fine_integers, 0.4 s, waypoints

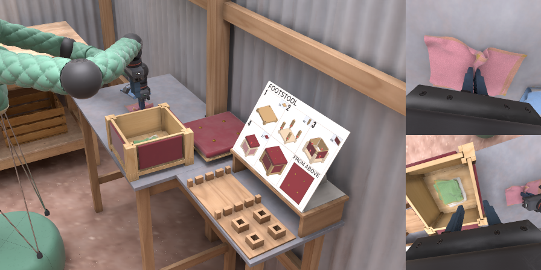R 637 -332 252, 0 -1 -100, 4 100 -1, 44. L 759 -74 13, 0 0 -100, 1 100 0, 4. Base. Camera 43 -1941 1103, 42 74 -53, 87 -49 1
63709,-33193,25208,674,31385,-101,4377,75868,-7446,1335,127,31401,30,403,0,0,0

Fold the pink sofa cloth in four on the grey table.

63753,-33189,25173,836,31409,-33,4377,75817,-7465,1086,250,31393,49,0,3,44,-1
